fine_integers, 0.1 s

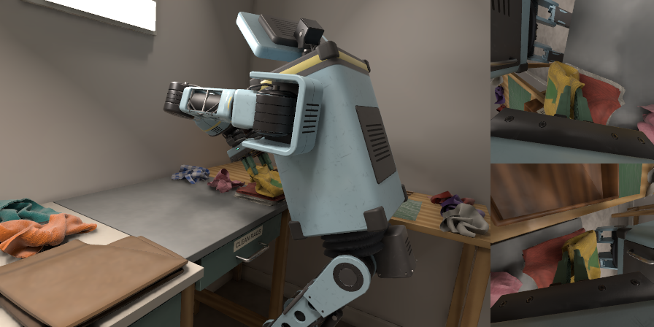R 314 -202 927, -57 -2 -82, -82 -4 57, 8. L 309 -77 928, -57 -4 -82, 82 5 -57, 8. Base. Camera -325 909 1192, 55 -81 -19, -82 -57 7
31432,-20154,92749,19152,-18317,-5747,760,30907,-7736,92788,-18225,-19423,6062,845,0,0,0

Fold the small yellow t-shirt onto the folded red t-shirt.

31939,-20116,91916,19616,-18758,-5144,516,31461,-7763,91934,-18708,-19905,5439,645,0,14,0
